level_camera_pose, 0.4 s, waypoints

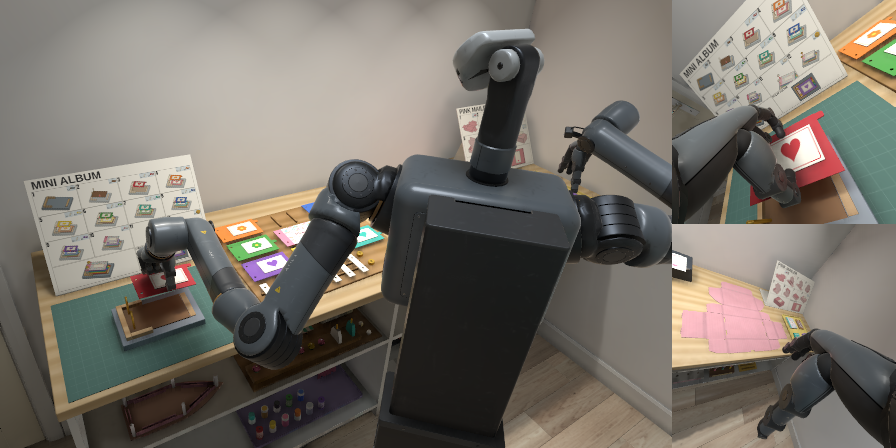R 653 509 1123, 0 100 0, 22 0 98, 96, tips 17 -13 122, 29 106 123, 6 107 125, -18 107 121. L -373 753 914, 0 100 0, 66 0 -75, 31, tips 17 -14 110, 27 -78 110, 6 -45 63, -14 -42 57. Base. Camera 847, 4 52 85, 100 -7 0
R663627531500600500522500598096t500500500i500500500m500500500r500500500 L407688479500600500566500425031t500500500i500500500m500500500r500500500 B500500500

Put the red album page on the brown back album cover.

L399688471499600500566500425015t501493499i500506499
